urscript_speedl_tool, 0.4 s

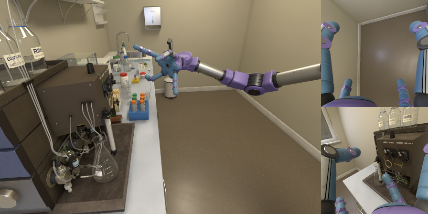R -40 206 727, -63 -6 -78, -48 81 33, 80, tips 0 -57 179, 145 0 159, 0 43 179, -144 0 159. L 352 5 -390, -56 75 -34, -62 -10 78, 195, tips 0 110 179, 110 0 179, 0 -110 179, -110 0 179. Camera 552, -1 48 88, 100 3 0

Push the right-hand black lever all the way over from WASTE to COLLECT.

speedl(in_tool([0.021, 0.071, 0.071, 0.22, 0.88, 0.64]), a=5) # right
rq_move(187) # right
set_thumb([0.000, 0.038, 0.000]) # right
set_index([0.000, 0.000, 0.000]) # right
set_middle([0.000, -0.012, 0.001]) # right
set_ring([0.000, 0.000, 0.000]) # right
speedl(in_tool([0.000, 0.000, 0.000, 0.00, 0.00, 0.00]), a=5) # left
rq_move(0) # left
set_thumb([0.000, 0.000, 0.000]) # left
set_index([0.000, 0.000, 0.000]) # left
set_middle([0.000, 0.000, 0.000]) # left
set_ring([0.000, 0.000, 0.000]) # left
